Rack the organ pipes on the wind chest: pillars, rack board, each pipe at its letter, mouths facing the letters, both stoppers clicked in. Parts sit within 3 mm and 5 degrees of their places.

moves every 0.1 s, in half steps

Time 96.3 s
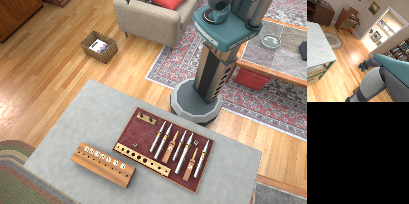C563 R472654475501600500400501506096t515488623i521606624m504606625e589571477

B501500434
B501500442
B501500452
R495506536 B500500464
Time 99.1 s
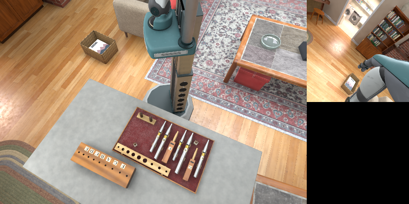C563 R400654512500600499411501545096t515488623i521606624m504606625e502571467

R499502508 B506500549
B507500558
B508500566
R498500495 B508500572
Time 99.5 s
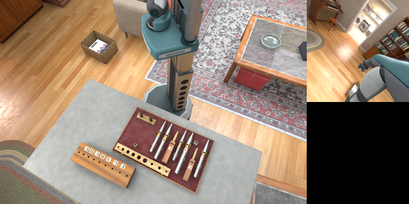C563 R392655491500600499404501528096t515488623i521606624m504606625e500571465

R499500502500498500500 B509500577
B510500580
B510500582
B510500583
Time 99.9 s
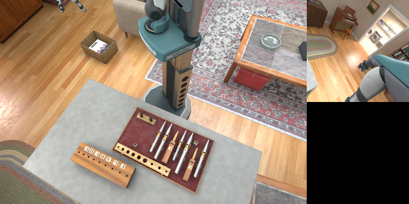C563 R386655461501600499400501505096t515488623i521606624m504606625e498571461

B510501582
B509500579
B509500574
B508500568
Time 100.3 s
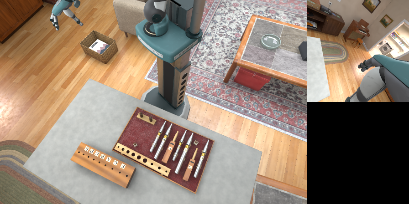C563 R387655436501600499401501485096t515488623i521606624m504606625e497571457

B508500562
B507500554
B506500544
B504500534
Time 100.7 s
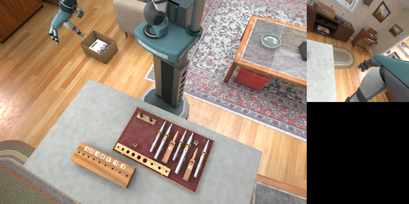C563 R393655413501600500405501468096t515488623i521606624m504606625e497571454

R499500502 B502500522
B501500511
R499500502500502500500
R499500502
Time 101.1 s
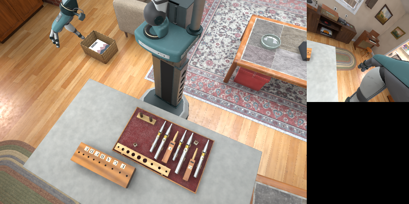C563 R394655410501600499406501465096t515488623i521606624m504606625e497571453

R500500500500500500500
hold
hold
hold
R503502499t500501500i500499500m500499500
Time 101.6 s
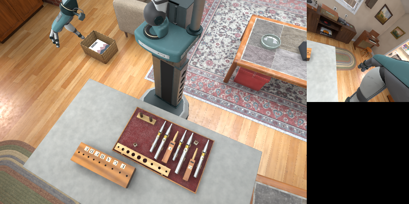C563 R394655410501600499406501465096t515488623i521606624m504606625e497571453

R516510491499500497500t500512501i500488501m500488500
R532518482498498495500t500511501i500487501
R554530471497496492500t500514501i500487501m500488500
R569540460496496488500t500513500i500488500m500488500
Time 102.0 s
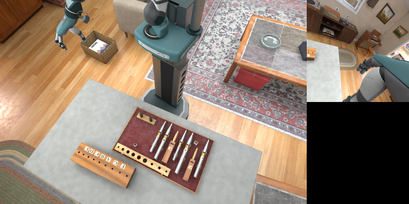C563 R399657408503600498407502465081t515498624i521594625m504596625e499571454

R582548452495494485500t500512500i500489500m500488500
R588552448495492485500t500512500i500490500m500488500
R593554446497490484500t500511500i500489500m500488500
R595554442497488484500t500510500i500488500m500488500
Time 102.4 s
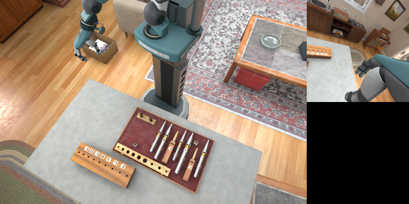C563 R416668398513599496409510460053t515513625i521580626m504582625e500571457

R596554440497488484500t500509500i500494500m500495500
R597554441500488483500t500502500i500496500m500495500
R598554439502486484500t500503500
R598554439501484485500t500502499i500496499
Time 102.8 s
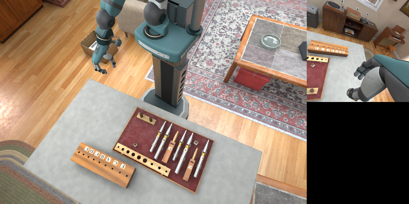C563 R438681386526597498416522450035t515521625i521571626m504572625e496571455

R598554439503484486500t501512498i500491498m500496499
R597554441503486486500t500501500i500500499m500499500
R592550445505486487500i500503501
R580542453504488489500i500505501
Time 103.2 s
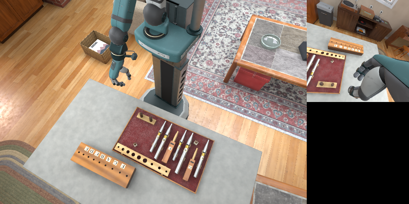C563 R457692375535594505424531442028t515526624i521568625m504569625e490571446

R563530464503492493500m500501500
R546520475501494496500
R527510487
R511504493
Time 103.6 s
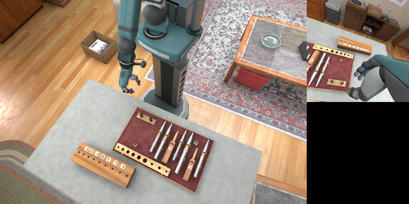C563 R466696370538592508429535439032t515524624i521570625m504570625e488572439

hold
R503500499500500500500
hold
hold
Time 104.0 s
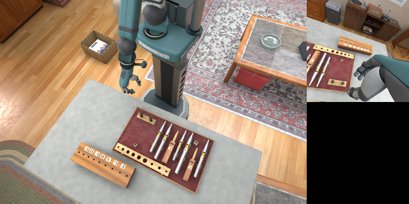C563 R467697370538592508429535439032t515524624i521570625m504570625e488572439

R501500498
R500498494
R501498492
R502500490
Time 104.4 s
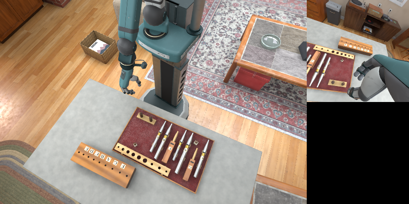C563 R467696368538592508429535439032t515524624i521570625m504570625e488572439

R503500493500500500500
hold
hold
hold
R503516497499492504500
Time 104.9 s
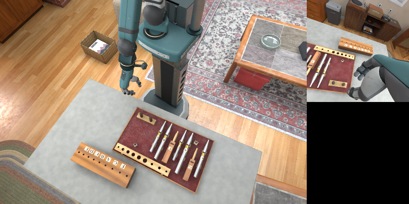C563 R467696368538592508429535439032t515524624i521570625m504570625e487572438

R508536495497482507500
R514556490494470511500
R519570488492462516500
R524582488491454518500
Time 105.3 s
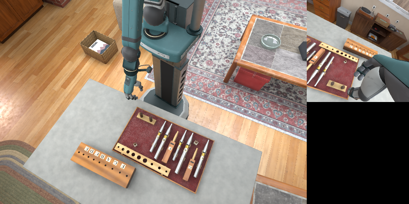C563 R470707366529595512440527424032t515524624i521570625m504570625e484575428

R526590488490452520500
R527594487490450522500
R527594487489450524500
R528592489489452524500
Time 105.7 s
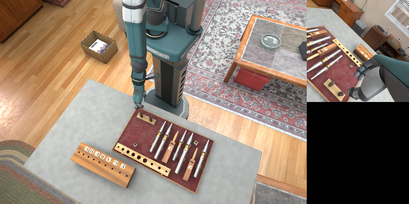C563 R474727363508599512468514406032t515523624i521570625m504570625e481585406

R530594490489452524500
R528596489488452525500
R528594489488452525500
R527586491489458524500
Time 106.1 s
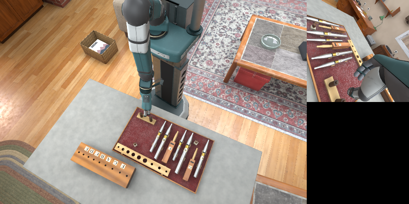C563 R479747361487599504501504400032t515523624i521570625m504570625e481605385

R524576494490464522500
R517556494492472516500
R512538496493480512500
R507520498
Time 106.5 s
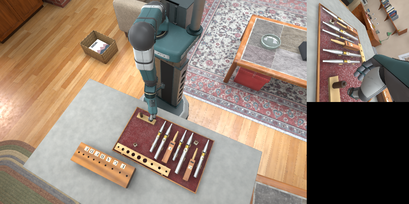C563 R482760359474596494522500402032t515523624i521570625m504570625e484620375

hold
R500500500500500500500
hold
R500502500t500501500
R500516500i500499500m500499500
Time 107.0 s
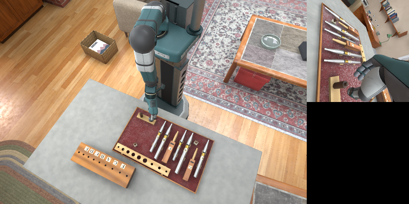C563 R482760359473596494523500403032t515523624i521570625m504570625e484622374

R500530500
R498536499
R498536499
R500532500
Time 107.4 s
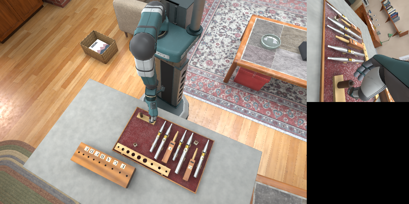C563 R482768359473596494523500403030t515524624i521569625m504570625e483629372

R500528500
R500526500
R499524502
R499514502
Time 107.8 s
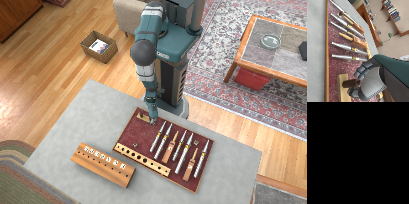C563 R482773359473596494523500403030t515524624i521569625m504569625e483635370

hold
hold
Rt500505500i500495500m500495500
hold
R500500500i500495500m500495500
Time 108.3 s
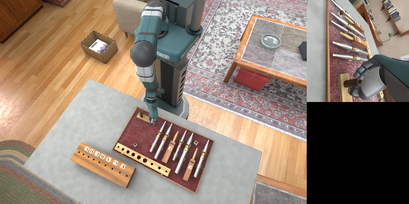C563 R482774359473596494523500403024t515528624i521566625m504566625e483636370

Rt500504500i500495500m500495500
Rt500504500i500495500m500495500
Rt500504500i500495500m500495500
Rt500499500i500499500m500495500
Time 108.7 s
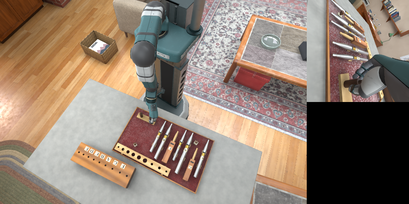C563 R482774359473596494523500403015t515531625i521561626m504561626e483636370

Rt500502499i500498499m500499499
Rt500507498i500496499m500499499
Rt501511497i500495498m500499499
Rt500508498i500496499
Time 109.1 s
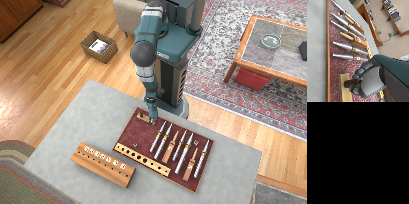C563 R482774359473596494523500403014t515532624i521560625m504560625e483636370

Ri499495499
Rm500497499
Rt501507498
R500500500i500495498
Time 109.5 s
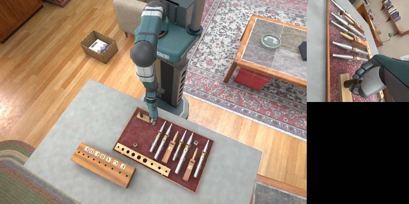C563 R482774359473596494523500403013t515532624i521560626m504560625e483636370

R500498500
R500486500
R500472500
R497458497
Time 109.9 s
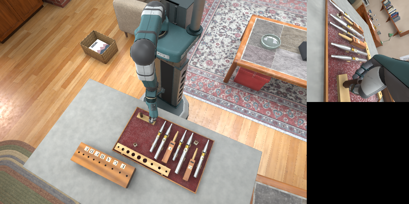C563 R482771359473596494523500403013t516532624i521560625m504560625e483633370

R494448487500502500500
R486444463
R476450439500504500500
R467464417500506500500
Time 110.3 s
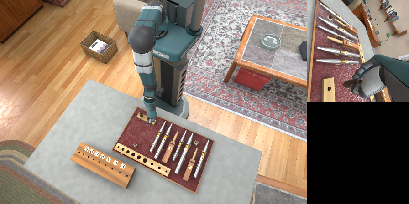C563 R479760351473596494521500402013t516532624i521559625m504560626e483621375

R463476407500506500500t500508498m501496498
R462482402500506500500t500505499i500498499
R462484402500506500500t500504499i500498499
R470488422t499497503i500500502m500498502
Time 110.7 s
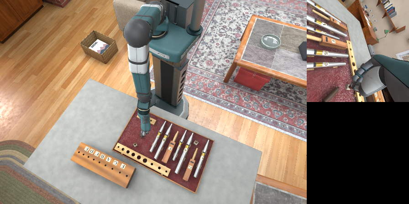C563 R471756331473596496517500401000t516541622i521555623m505557624e480617377

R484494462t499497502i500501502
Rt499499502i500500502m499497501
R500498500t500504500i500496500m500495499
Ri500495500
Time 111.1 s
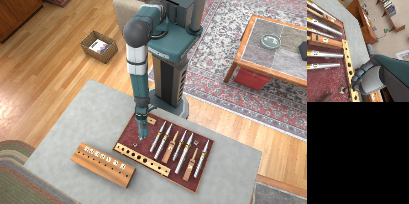C563 R469755326473596496516500401000t515539624i521555626m504553625e479618377

R500500500t500502500i500498500m500499500
Rt500504499i500496499m500499500
R498502510t500503499i500498499m500501500
R498504529500502500500t500495500i500505500m500507501
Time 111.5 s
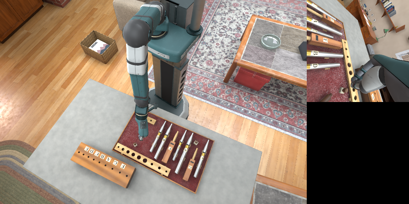C563 R469755327473596495516500401000t515541624i521552626m504551625e479618377

R495506552500504500500t500486501i500513500m500515501
R494508573500506500500t500483500i500516501m500517500
R493512591500506500500i500514500
R490514605500508500500
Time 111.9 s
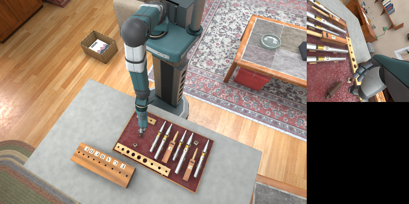C563 R468757341473596496513500401026t515526624i521567626m504568625e477617378

R489514607500510500500t500497500
R491514597502508501500
R492510578502508501500
R494508555500506500500
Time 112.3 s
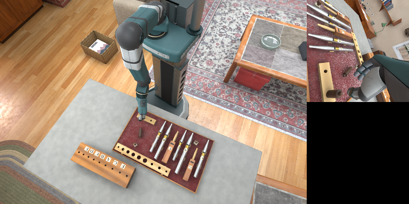C563 R467760362473596498506500400032t515523624i521570626m504570625e472621377

R495506536500504500500
hold
hold
hold
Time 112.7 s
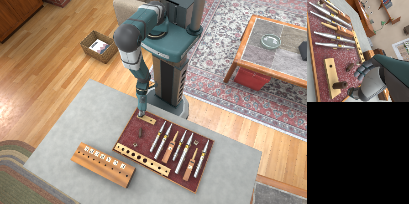C563 R466760366473596498505500400032t515523624i521571626m504570625e470622377

hold
hold
R497500501
hold
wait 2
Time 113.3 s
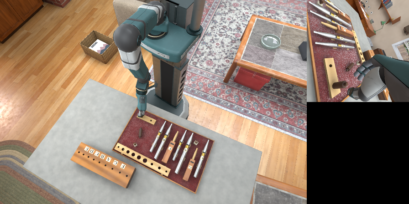C563 R466760366472596499505500400032t515523624i521571626m504570625e470622377

R500516500t500501500i500499500m500499500
R500532500
R500538500
R498536499500500500500
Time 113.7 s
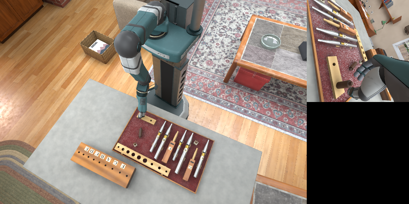C563 R466766366473596499505500400031t515524624i521570626m504569625e469628375

R499534502
R499530502
R500526500
R500522500
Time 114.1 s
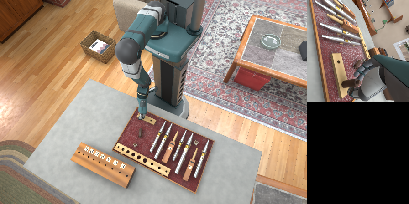C563 R466772366472596499504500400030t515524624i521570626m504569625e468635373

R502514501
R500504500
hold
hold
Rt500505500i500494500m500496500
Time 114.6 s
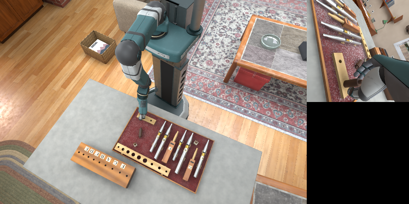C563 R466774366472596499504500400030t515524624i521569626m504569625e468637373

hold
Rt500505500i500494500m500495500
Rt500504500i500494500m500495500
Rt500504500i500494500m500495500
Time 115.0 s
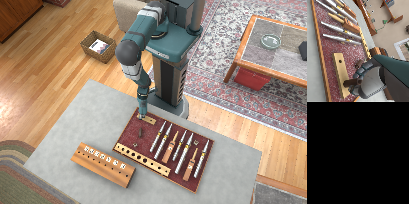C563 R466774366472596499504500400017t515530624i521562626m504563625e468637373

Rt500504500i500494500m500495500
Rt500499500i500499499m500495500
Rm500495500
Rt500505499i500495499m500500499
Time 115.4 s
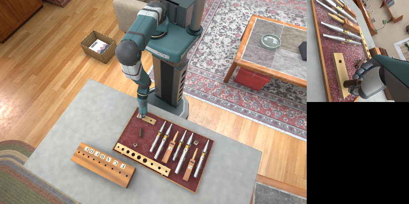C563 R466774366472596499504500400016t515529625i521560625m504558626e468637373

Rt501511498i499493499
Rt501512497m500501499
Rt501509498i499493498m500498500
Rm500497499
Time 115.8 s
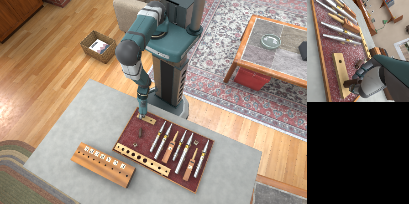C563 R466774366472596499504500400014t515531625i521560626m504560625e468637373

Ri500492497
Rm500498499
R500498500
R500486500
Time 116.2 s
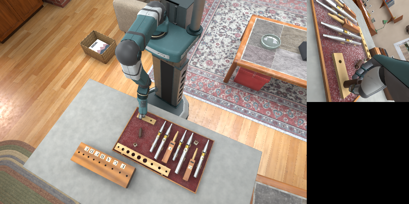C563 R466774366473596499504500400013t515531625i522559626m504559625e468637373

R498472499
R495454496500502500500
R486444492500504500500
R462446475500508500500
